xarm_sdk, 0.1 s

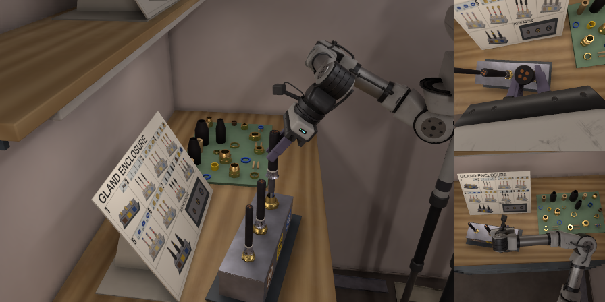R 663 302 237, 56 10 -82, 17 -99 0, 23. Base. Camera 563 1126 708, 22 -84 -49, -97 -24 -1
arm.set_servo_cartesian([663.4, 301.8, 236.8, -180.0, -34.7, 9.7])
arm.set_gripper_position(179)
base.move(0.0, 0.0, 0.0)

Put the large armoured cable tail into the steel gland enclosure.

arm.set_servo_cartesian([666.8, 303.3, 236.7, -180.2, -34.6, 9.7])
arm.set_gripper_position(2)
base.move(0.0, -0.1, 0.0)
